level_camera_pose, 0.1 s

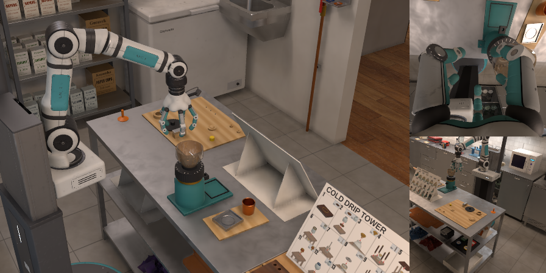R -93 1064 1721, 1 100 -1, -30 0 -96, 84, tips 0 -50 147, 48 -16 147, 29 41 147, -30 41 147, -49 -16 147. Base. Camera 2146, 1 54 84, 100 -1 0
R477766680501600499470500404084t500500500i500500500m500500500r500500500l500500500 B500500500

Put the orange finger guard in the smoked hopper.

R469769695500600500474500404064t500511500i489504500m493490500r507490500l511504500
